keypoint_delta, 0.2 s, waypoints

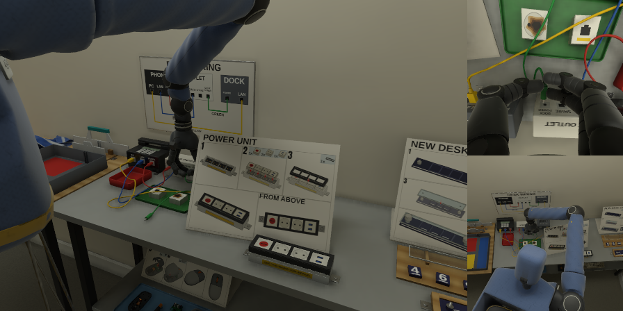R -175 531 1110, 0 100 1, -90 0 43, 0, tips 0 -14 158, 15 5 160, -15 12 160. Base. Camera 593, 0 38 92, 100 0 0

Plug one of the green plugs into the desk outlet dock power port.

R504516506497500504505500500t500506497i500495497m500494497 B500500500
